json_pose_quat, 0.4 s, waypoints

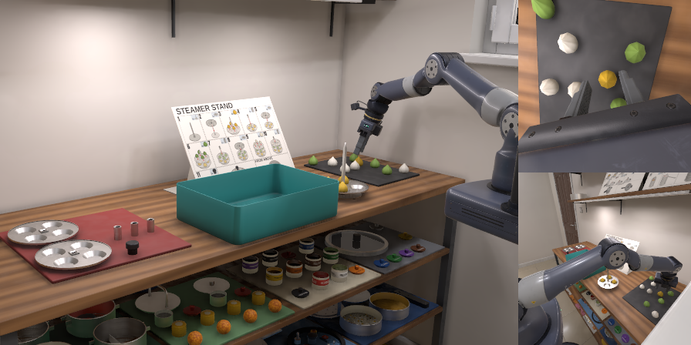R 777 -47 68, 25 19 -95, 59 -81 0, 46. Base. Camera -911 1352 543, 84 -48 -26, -49 -87 3
{"arm": {"position": [0.777, -0.047, 0.068], "rotation": [0.051, -0.939, -0.305, -0.150], "gripper": 0.046}, "base": [0.000, 0.000, 0.000]}

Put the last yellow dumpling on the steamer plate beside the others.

{"arm": {"position": [0.778, -0.048, 0.049], "rotation": [0.048, -0.941, -0.302, -0.145], "gripper": 0.040}}
